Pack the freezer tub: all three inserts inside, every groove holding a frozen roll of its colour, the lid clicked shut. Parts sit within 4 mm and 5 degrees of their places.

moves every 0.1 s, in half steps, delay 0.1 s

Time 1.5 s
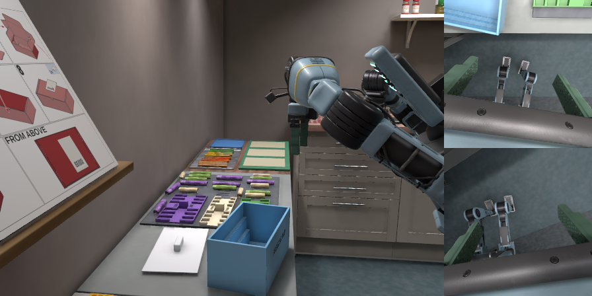C512 R628572610500600500535500593110e677549661 L554561541500600500535500594110e567530470

hold
R500494500e491504502 L500494500e491512504
R502480500e479506503 L502480500e481522510
R500466500e472500504 L502464500e479518518
R500454500e478480499 L500450500e485506519
R500446500e491462496 L500444500500500502500e496482516
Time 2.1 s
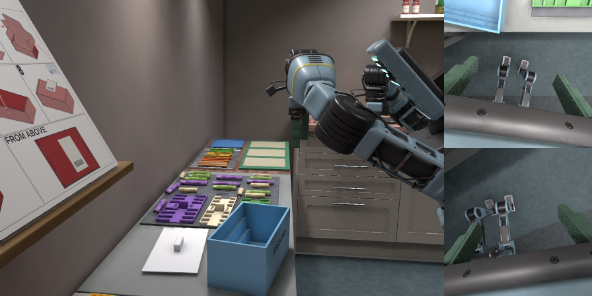C512 R628566610500600500535500594110e674549662 L554555541500600500535500594110e564533472

R500448498e501454496 L500450500e505462505
R500454500e505454497 L500456500500500500500e508456500
R500462502e505458497 L500462500e506460499
R498472501e508464500 L498474501e503466497
hold
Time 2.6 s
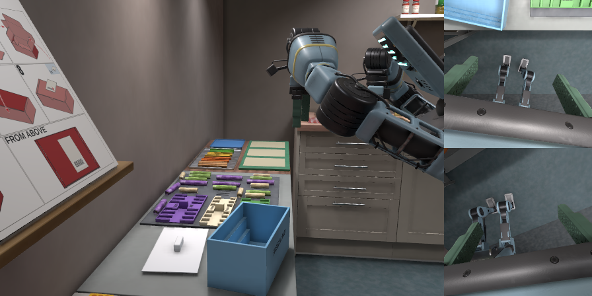C512 R628553610500600500535500594110e673537661 L554542541499600500535500594110e565524474

hold
hold
hold
hold
hold
